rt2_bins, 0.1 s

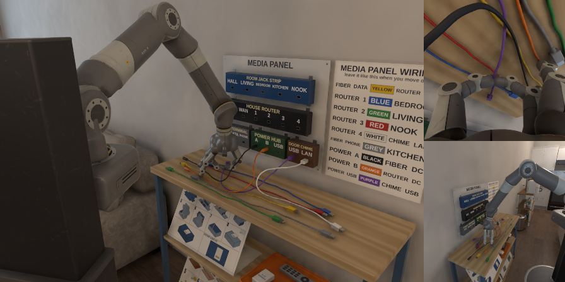R 663 -211 27, 21 4 -98, -16 99 1, 0, tips 0 -12 157, 30 95 176, 0 7 159, -30 106 172. Base. Camera -561 -465 582, 92 23 -33, 23 -97 -3

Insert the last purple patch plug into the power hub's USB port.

0 128 128 128 128 128 128 255 128 128 128 128 128 128 128 128 128 128 128 128 128 128 128
